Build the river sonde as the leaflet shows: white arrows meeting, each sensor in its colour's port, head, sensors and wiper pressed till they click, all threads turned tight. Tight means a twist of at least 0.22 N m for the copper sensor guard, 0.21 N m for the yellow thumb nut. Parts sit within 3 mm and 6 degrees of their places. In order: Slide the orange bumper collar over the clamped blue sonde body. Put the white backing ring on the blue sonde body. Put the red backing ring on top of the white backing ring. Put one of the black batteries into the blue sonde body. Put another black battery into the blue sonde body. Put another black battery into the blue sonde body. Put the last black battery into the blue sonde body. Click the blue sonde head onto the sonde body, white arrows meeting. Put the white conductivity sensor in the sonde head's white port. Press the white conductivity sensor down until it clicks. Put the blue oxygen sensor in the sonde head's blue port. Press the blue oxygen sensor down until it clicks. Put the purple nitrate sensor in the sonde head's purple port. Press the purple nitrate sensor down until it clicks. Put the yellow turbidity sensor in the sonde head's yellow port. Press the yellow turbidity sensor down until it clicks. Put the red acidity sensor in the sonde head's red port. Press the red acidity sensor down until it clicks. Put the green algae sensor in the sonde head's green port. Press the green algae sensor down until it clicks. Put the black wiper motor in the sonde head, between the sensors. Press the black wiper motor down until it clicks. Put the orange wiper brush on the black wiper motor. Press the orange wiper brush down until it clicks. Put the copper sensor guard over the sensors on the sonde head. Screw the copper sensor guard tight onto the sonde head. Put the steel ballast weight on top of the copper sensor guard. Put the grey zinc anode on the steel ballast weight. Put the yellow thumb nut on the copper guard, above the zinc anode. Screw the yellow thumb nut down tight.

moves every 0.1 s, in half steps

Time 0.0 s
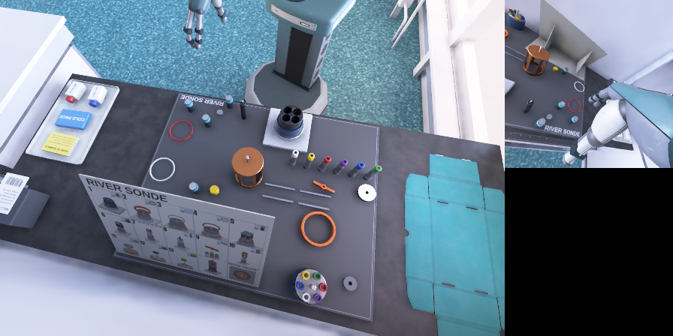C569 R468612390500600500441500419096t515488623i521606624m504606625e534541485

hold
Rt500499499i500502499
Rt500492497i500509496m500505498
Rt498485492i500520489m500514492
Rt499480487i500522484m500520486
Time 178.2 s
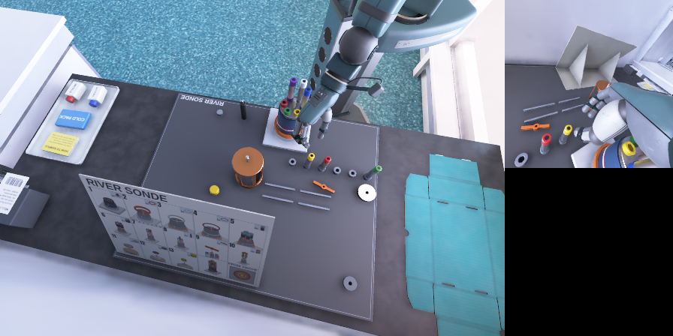C569 R537642321514594469409500458032t516524624i524571625m506570625e585519387

R511550477492504497500
R507538487495502498500
R504520494
hold
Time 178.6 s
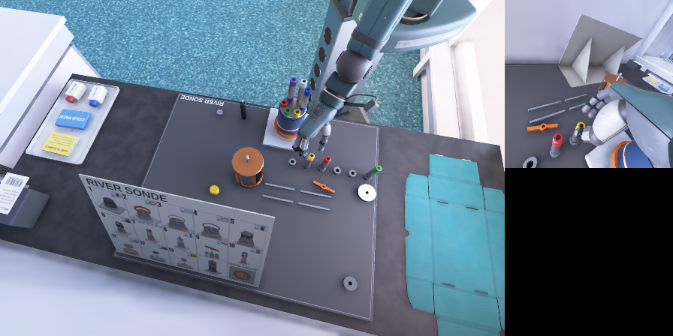C569 R539650317516592465408500460032t516524624i524571625m506570625e580524380

hold
hold
R501518502
R501532502
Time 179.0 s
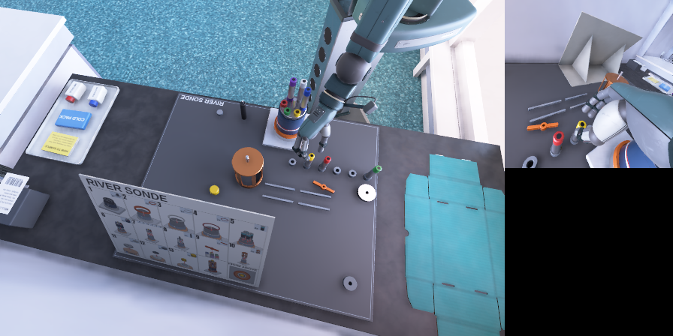C569 R539653317516592465408500460032t516524624i524571625m506570625e580525380

R501532502
R501524502
R500512500
R500504500
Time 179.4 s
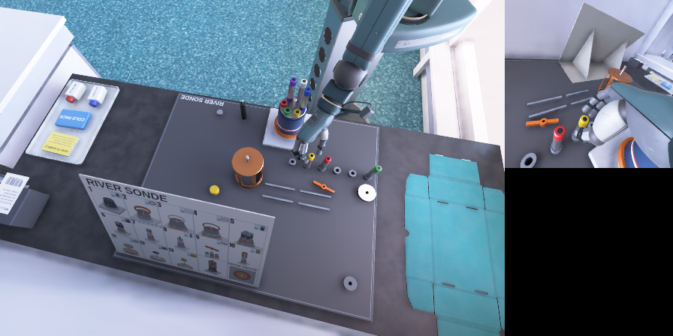C569 R539657317516592465408500460032t516524624i524571625m506570625e577528376

hold
hold
Rt500505500i500495500m500496500
hold
Ri500495500m500496500
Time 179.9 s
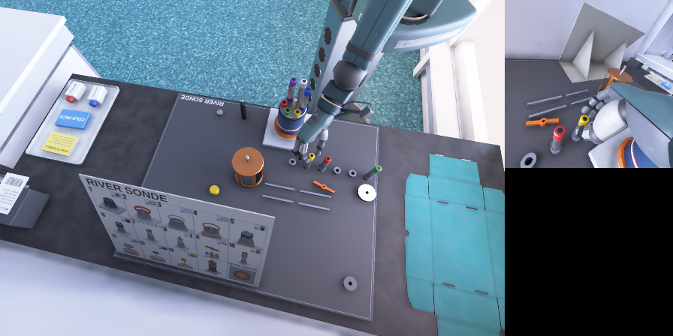C569 R539657317516592465408500460024t516528624i524567625m506567625e577528376

Rt499504500i500495500m500496500
Rt499504500i500495500m500496500
Ri500495500m500496500
Rt500504500i500494500m500496500
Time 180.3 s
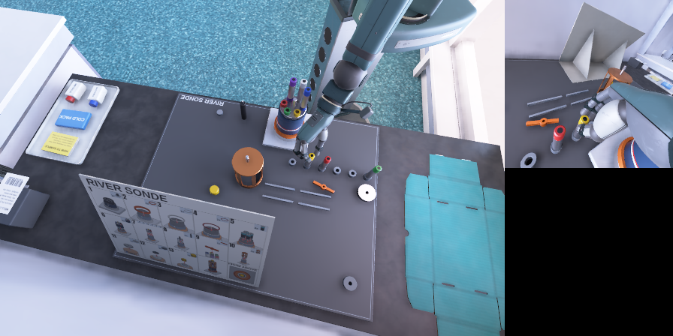C569 R539657317516592465408500460016t515531624i524561626m506563625e577528376

Rt500504500i500494500m500496500
Rt500499500i499499500m500496500
Rm500496500
Rt501504499i499496499m500499500
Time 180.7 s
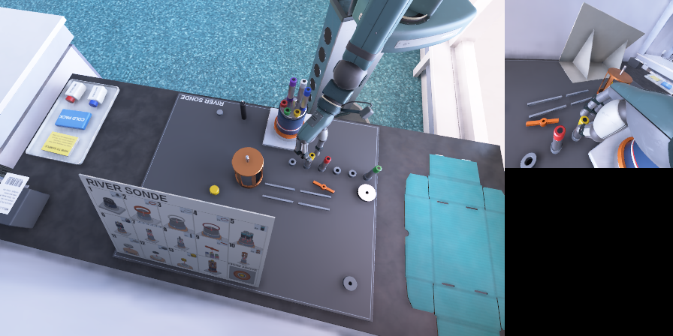C569 R539657317516592465408500460014t515530625i524560626m506559625e577528376

Rt501512497i499493498m500498499
Rt501516496i499491498m500497498
Rt501514496
hold
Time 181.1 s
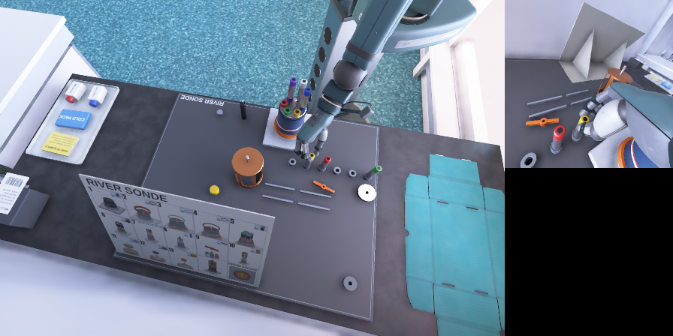C569 R539657317516592465408500460010t514534624i524558626m506559625e577528376

Ri498492497m500495498
R500492500
R498474501
R498454505
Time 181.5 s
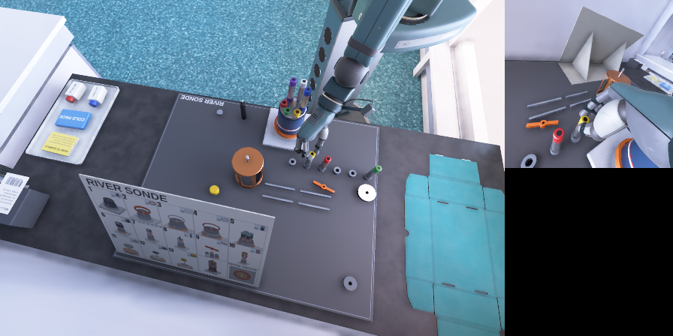C569 R539653317515592465408500460010t514534624i524558626m506559625e578527378

R496436511500502500500
R492424520500504500500
R487416531500506500500
R484412539500508500500
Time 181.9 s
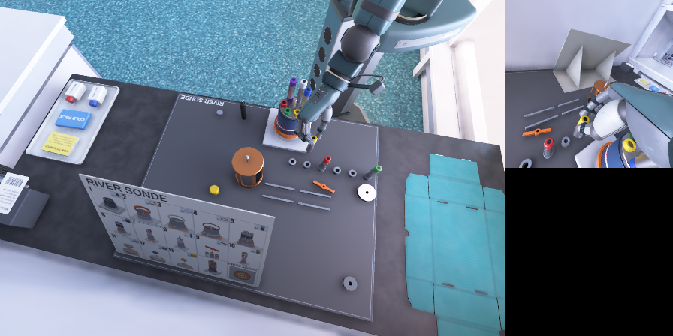C569 R536636323514592465407500464010t514534624i524558626m506559625e587517390

R483412542500510500500t503513496i498491497
R483412542500510500500t503514495m499494497
R481412543500510500500t504516495i498490496m499493497
R480414546502510499500t503517495i498489496
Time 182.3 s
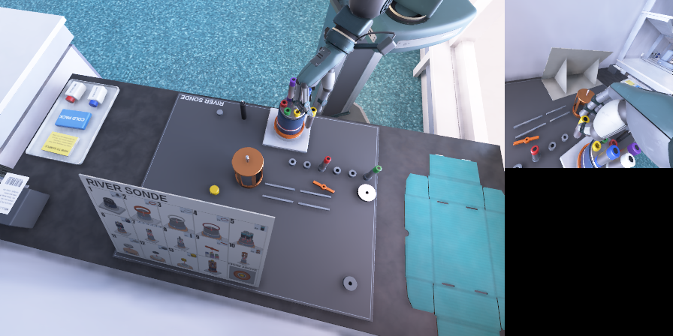C569 R533617332511592463404500471010t515534624i524558626m506559625e599510406

R482416545502510499500
R482424540500510500500
R482436536500510500500
R484456530500508500500
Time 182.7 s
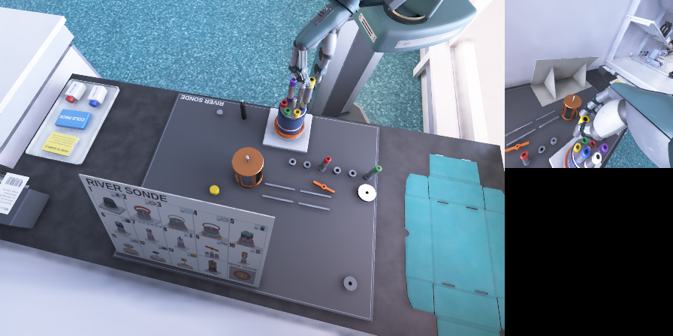C569 R529602340508592462402500478010t515534624i525558626m506559625e610509417

R487476527500506500500
R491490518500504500500
R496498509
hold
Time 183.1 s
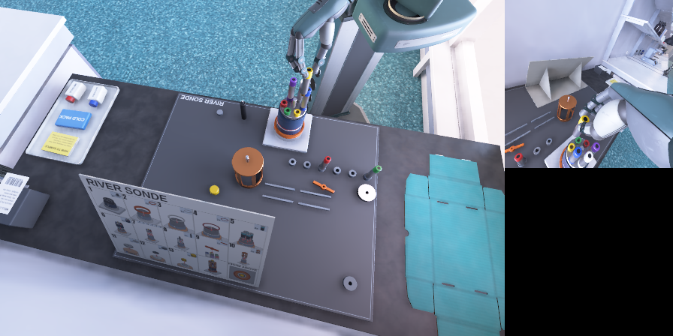C569 R528600343507592462402500481010t515534624i525558626m506559625e612509419

hold
hold
R498514501504498500500
R498530501506496499500
R500546500507494501500
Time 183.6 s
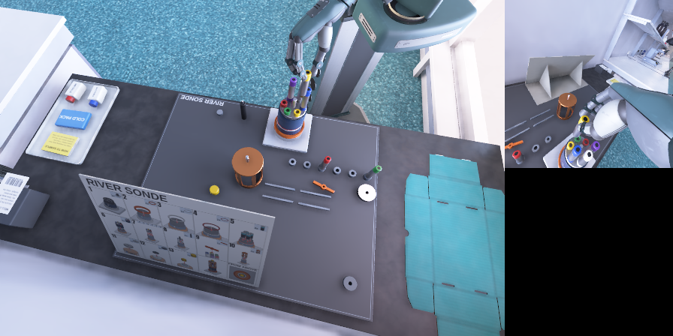C569 R528603344508593465402501479010t515534624i525558626m506559625e610509417

R501554502505494502500
R501554502
R500548500
R500540500
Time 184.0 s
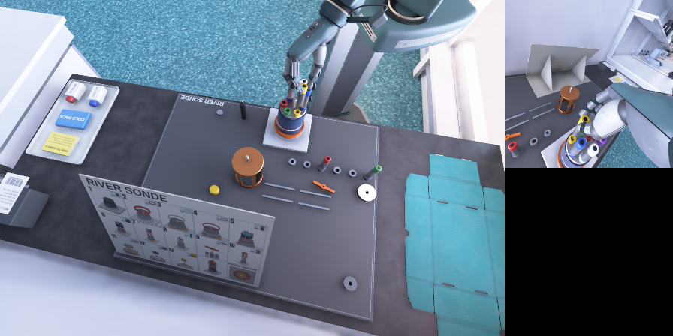C569 R528614344508594467403501477010t515534624i525558626m506559625e604509412

R500530500
R500516500
Rt504516495i497488496
hold
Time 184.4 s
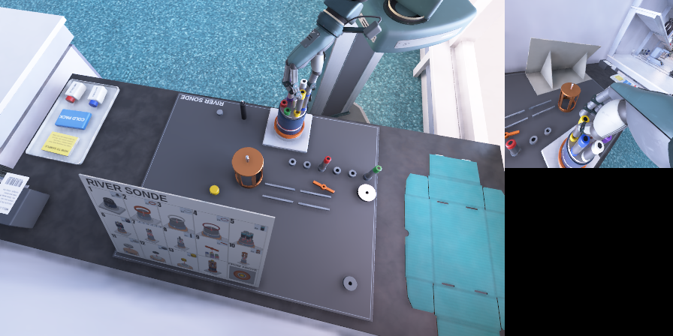C569 R528619344508594467403500477010t515534624i525558626m506559625e601510410

hold
R500502500
R500506500
R500510500
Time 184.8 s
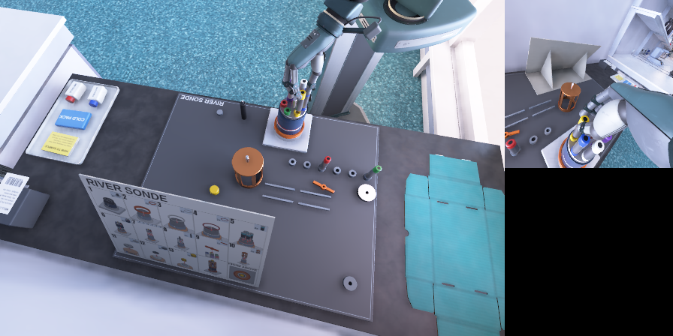C569 R528619344508594467403500477010t515534624i524558626m505559625e601510410

R500512500
R500512500
R501510502
hold
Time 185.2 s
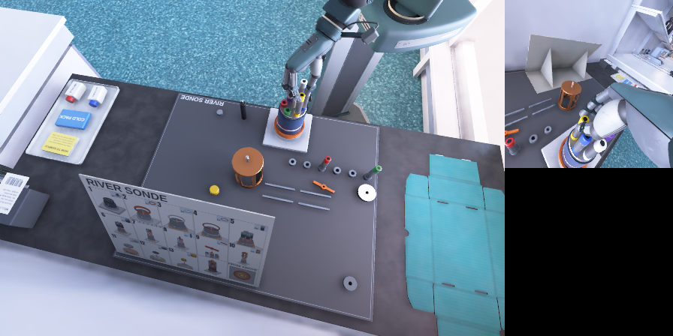C569 R528622344508594467403500477010t516534625i524558626m505559625e599510409

R500502500
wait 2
Rt502512496i498490496m500496498
R500498500t501504499i499497499m500498499
Rt500499500i500501500m500501500
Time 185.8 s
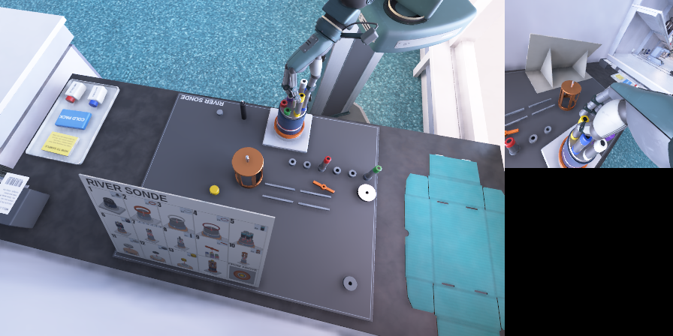C569 R528622344508594467403500477010t516533625i525558626m505559625e599510409

R500496500t500497500i500503500m500504500
R503492501t500495500i500505500m500506500
R503490501t499493500i500509499m500509500
R500484500i499507499m501505500
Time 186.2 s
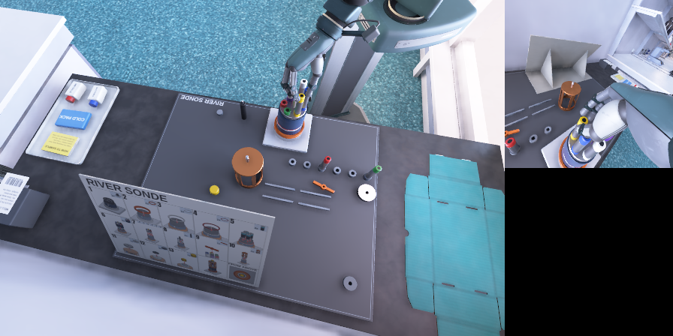C569 R528620344508594467403500477020t516529625i525564626m506565625e600510410

R499482498t499497499i499503499m501502500
R500488500t500501500
Ri500499500
Rt500501500
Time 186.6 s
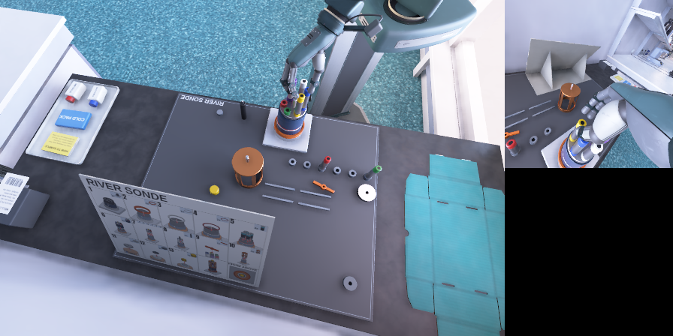C569 R528618344508594467403500477025t515527625i524567625m506567625e602509411

hold
R500500500503498501500t500506500i500495500m500496501
R499498498511488504500t500505500
R500498496519476506500i500495500m500495500
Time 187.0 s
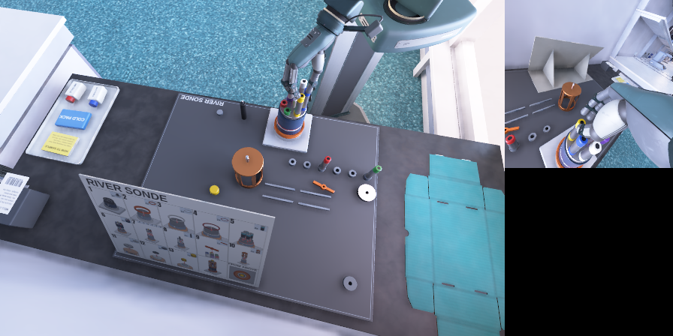C569 R528618344508596473404500470017t515531624i524563625m506563626e602510411

R500498496521472507500t500505500i500495500m500494500
R500500496521470510500i500495500m500494500
R500498496519470511500t500504500i500495500m500495500
R501498497519470511500t500505500i500495500m500494500
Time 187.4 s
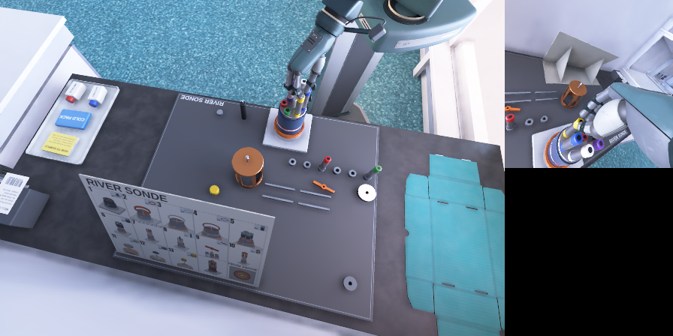C569 R528618344505599490414500450006t516536625i524557625m506557626e601510410

R503498496519470511500t500505500i500495500m500494500
R502500495516472510500t500505500i500495500m500494500
R501506497510482506500t500505500i500495500
R500510500t500505498i499497499m500497498
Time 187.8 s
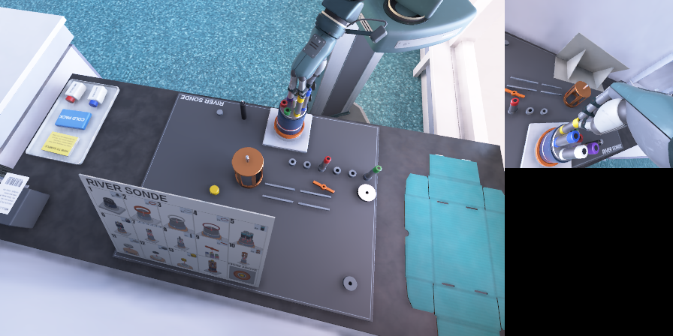C569 R528618344500600500423500436000t516541625i524552626m507551626e600510409

R500512500t500511496i498494498m499494497
R502514499t500509497i499495498
R503518501t500507498i499496499m500496499
R501524502
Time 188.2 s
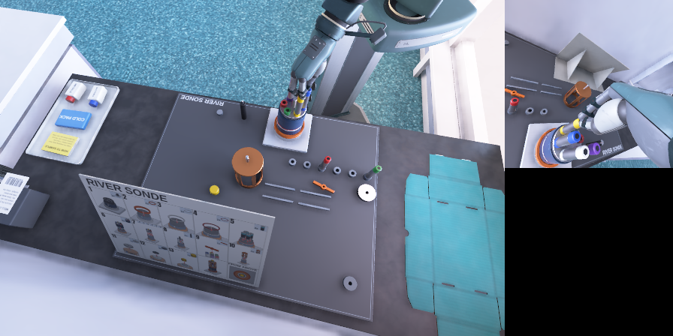C569 R527619343499600500423499436000t515542624i524551626m506549625e599510408

R501526502
R501530502
hold
hold
R502524504
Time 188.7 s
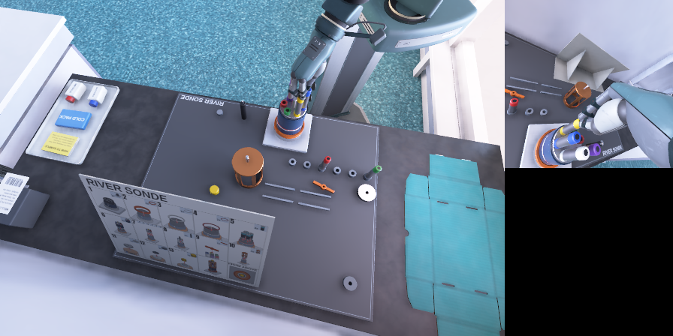C569 R527619343499600499423499436000t515541624i524551626m507548624e599510408

R502516504
R502508504
R502498504
R502490504
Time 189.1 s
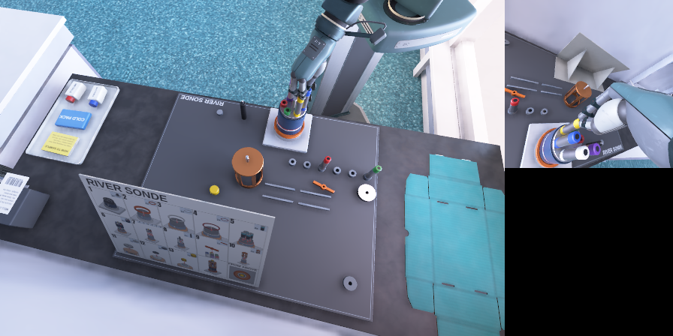C569 R528619343500600500423500436000t516542624i524551626m507549625e600510408

R499486503
R498490501t500505499i500497499m499499499
Rt500506498
Rt500507498m499498499
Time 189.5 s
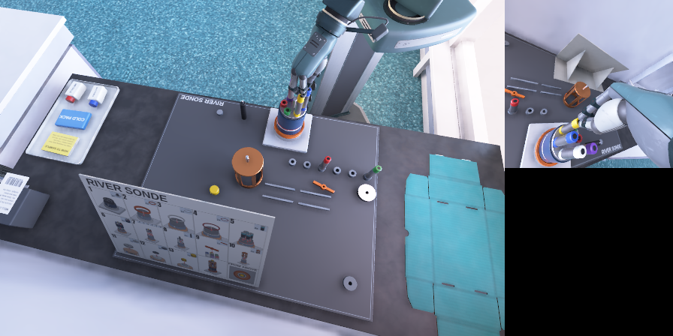C569 R528617344500600500423500436000t516542624i524551626m506550625e601510409

Rt500508497i499496498m500497498
Rt500509497
Rt500506498i499497499m500498499
Rt500503499i499498500m500499500
hold
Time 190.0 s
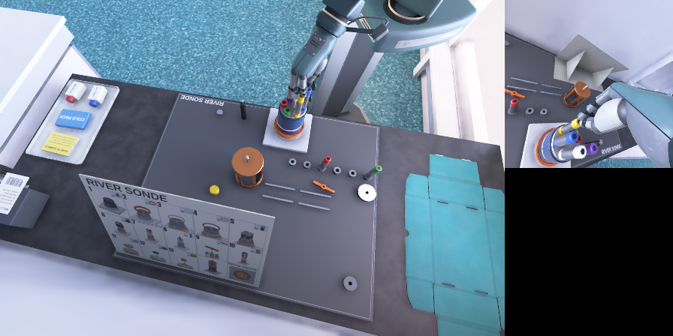C569 R528617344500600500423500436000t516543624i524551626m507550625e601510409

R500498500i499498499
R503490496t500500499i500501500m500502500
R507478492497500499500t500491500i501510501m500511500
R515488481496502497500t500484500i501517501m500517500
